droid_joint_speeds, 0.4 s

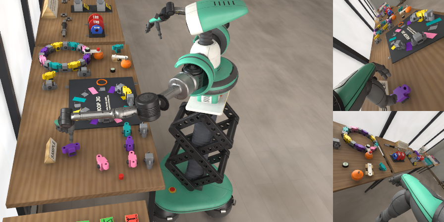R joints 121 95 -104 125 -114 77 -127, 445 -396 226, 0 1 -100, 93 -36 -1, 96, tips 15 -12 123, 21 106 124, 4 106 125, -13 107 122, -28 104 102. L joints 93 74 -99 57 133 -67 -77, 513 527 103, 1 -1 -100, -66 75 -1, 51, tips 15 -14 124, 23 -80 125, 6 -80 125, -10 -40 66, -21 -39 60. Torso joints 249. Base. Camera -190 1517 1187, 20 -76 -62, -95 -31 8

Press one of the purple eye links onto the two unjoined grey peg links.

[0.00, 0.00, 0.00, 0.00, 0.00, 0.00, 0.00, 0.00, 0.000, 0.000, 0.000, 0.000, 0.000, 0.000, 0.000, 0.000, 0.000, 0.000, 0.000, 0.000, 0.000, 0.000, 0.000, -0.12, -0.10, 0.02, -0.30, 0.11, 0.02, -0.08, 0.47, 0.000, 0.000, 0.000, 0.000, 0.000, 0.000, 0.000, 0.000, 0.000, 0.000, 0.000, 0.000, 0.000, 0.000, 0.000, 0.000, 0.000, 0.000, 0.000]
